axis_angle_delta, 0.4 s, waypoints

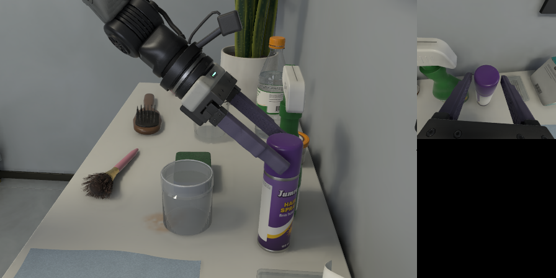R 426 -334 149, 45 -67 -60, -83 -56 0, 57. Camera 61 -607 388, 59 67 -45, 75 -66 1

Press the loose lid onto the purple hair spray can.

position: -2.2 3.4 4.2; rotation: -0.82 -0.26 0.51 0.1; gripper: 8.0
